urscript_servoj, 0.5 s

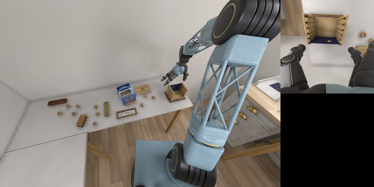R joints 14 31 7 102 -6 48 -111, 706 -106 171, -1 -1 -100, -28 96 -1, 142, tips 0 -84 176, 30 125 157, 0 81 178, -30 125 157. Torso joints 560. Camera 15 205 825, 63 2 -78, 3 -100 0
servoj([0.2501, 0.5337, 0.1220, 1.7840, -0.0988, 0.8426, -1.9310])
rq_move(18)
set_thumb([0.000, -0.084, 0.176])
set_index([0.030, 0.125, 0.157])
set_middle([0.000, 0.081, 0.178])
set_ring([-0.030, 0.125, 0.157])
set_torso([0.560])

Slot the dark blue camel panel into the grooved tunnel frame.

servoj([0.1019, 0.4958, 0.1421, 1.8082, -0.0919, 0.8577, -1.8093])
set_thumb([0.000, -0.083, 0.176])
set_index([0.030, 0.124, 0.157])
set_ring([-0.030, 0.126, 0.157])
